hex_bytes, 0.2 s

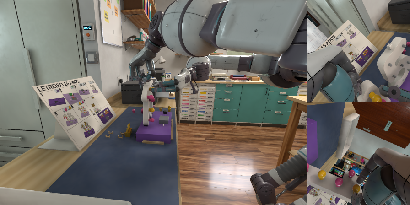R 8 116 655, -97 21 11, -11 0 -99, 14, tips 22 34 153, 23 82 155, 9 54 86. L -54 106 657, -1 100 0, 85 1 -53, 0, tips 30 -54 100, 26 -60 154, 8 -55 93. Base. Camera 354, 0 27 96, 100 0 0

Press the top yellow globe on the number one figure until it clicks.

82983D766800800800E1E80080080080080080080080781D800800800800800800FFF800800800800800800800800800800800800
